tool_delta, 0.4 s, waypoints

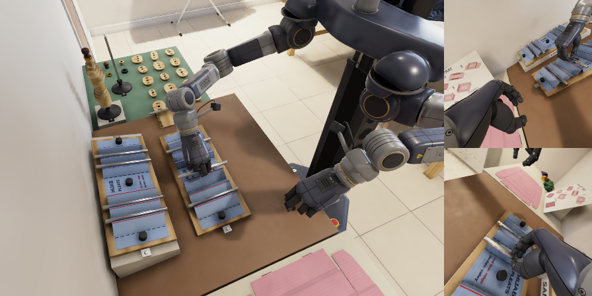R -68 724 564, 0 100 2, 40 2 -92, 7, tips 15 33 124, 23 56 125, 7 55 125, -10 43 56, -22 42 51. L 189 621 378, -14 98 12, 92 8 39, 27, tips 15 -26 124, 23 -68 125, 7 -68 125, -10 -40 66, -21 -39 60. Base. Camera 790, -1 74 67, 100 1 0

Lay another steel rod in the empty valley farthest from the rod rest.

R500514499498500500493t501513496i499493497m500493497r500499500l501500500 L501500500500500500501t500499500m500500500r500500500l501500499 B500500500
